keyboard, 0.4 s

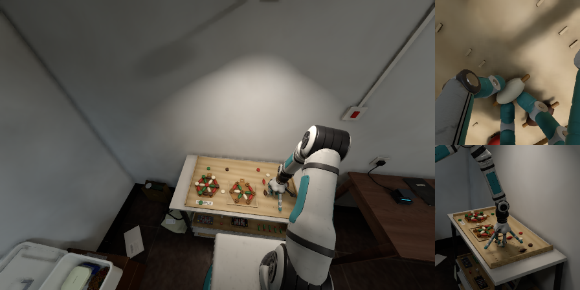R 380 921 460, 1 100 0, -96 1 28, 23, tips 0 -19 147, 112 -36 130, 11 16 147, -11 16 147, -111 -37 130. Base. Camera 954, 0 71 70, 100 0 0

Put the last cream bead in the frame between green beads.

> a1 f1 x19 thumb 0 4 -3 index -3 1 2 middle -2 -3 -3 ring 2 -2 -3 little 2 2 3
